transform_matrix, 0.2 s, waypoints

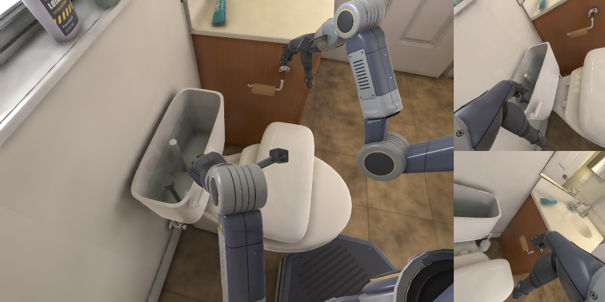R 596 -81 402, 0 0 -100, 100 0 0, 96, tips 15 -12 123, 21 106 124, 4 106 125, -13 107 122, -28 104 102. L 430 273 356, 0 0 -100, -100 0 0, 96, tips 15 12 123, 21 -106 124, 4 -106 125, -13 -107 122, -28 -104 102. Camera 196 359 884, 48 -23 -84, -51 -86 -5
right matrix: -0.001 1.000 -0.002 0.596 1.000 0.001 -0.002 -0.081 -0.002 -0.002 -1.000 0.402; gripper: 0.096; thumb: 0.015 -0.012 0.123; index: 0.021 0.106 0.124; middle: 0.004 0.106 0.125; ring: -0.013 0.107 0.122; little: -0.028 0.104 0.102
left matrix: 0.001 -1.000 -0.002 0.430 -1.000 -0.001 -0.003 0.273 0.003 0.002 -1.000 0.356; gripper: 0.096; thumb: 0.015 0.012 0.123; index: 0.021 -0.106 0.124; middle: 0.004 -0.106 0.125; ring: -0.013 -0.107 0.122; little: -0.028 -0.104 0.102

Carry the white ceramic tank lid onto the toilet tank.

right matrix: -0.001 1.000 -0.001 0.596 1.000 0.001 -0.001 -0.082 -0.001 -0.001 -1.000 0.385
left matrix: 0.001 -1.000 -0.001 0.430 -1.000 -0.001 -0.001 0.273 0.001 0.001 -1.000 0.340
